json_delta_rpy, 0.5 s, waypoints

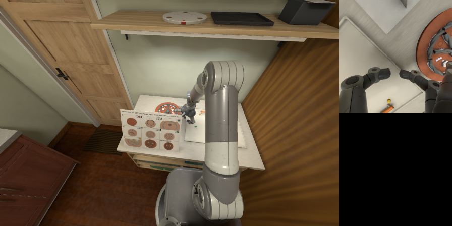R 600 78 916, 6 6 -100, 73 68 8, 20, tips 0 -24 158, 30 125 157, 0 19 160, -30 124 157. Base. Camera 16 164 1702, 63 6 -77, 10 -100 0

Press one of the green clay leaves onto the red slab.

{"arm": {"position": {"x": -33.8, "y": -87.8, "z": -2.3}, "rotation": {"roll": -1.6, "pitch": 1.2, "yaw": -26.0}, "grip": 0.10, "thumb": {"thumb_x": 0.0, "thumb_y": 2.6, "thumb_z": -0.3}, "index": {"index_x": 0.0, "index_y": 0.2, "index_z": 0.1}, "middle": {"middle_x": 0.0, "middle_y": 0.1, "middle_z": 0.4}, "ring": {"ring_x": 0.0, "ring_y": 0.3, "ring_z": 0.0}}}
